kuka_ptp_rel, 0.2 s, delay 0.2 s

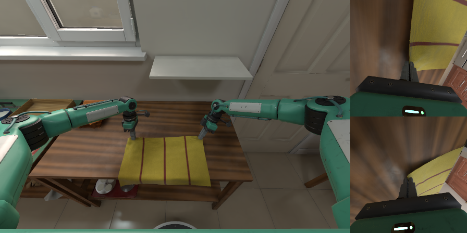R joints 84 32 -115 76 -55 60 121, 607 -147 40, -27 41 -87, -96 -1 30, 2. L joints 73 36 -94 77 91 -87 -50, 604 238 39, -31 0 -95, -95 1 31, 2. Torso joints 648. Base. Head 0 45. Camera 138 0 681, 70 0 -71, 0 -100 0

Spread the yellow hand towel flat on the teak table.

R: PTP_REL {A1 -0.93, A2 -2.32, A3 0.64, A4 -5.32, A5 1.15, A6 2.32, A7 -1.66}
R: GRIP(0.0)
L: PTP_REL {A1 -0.14, A2 -2.34, A3 0.42, A4 -4.93, A5 -0.03, A6 -0.38, A7 -2.58}
L: GRIP(0.0)
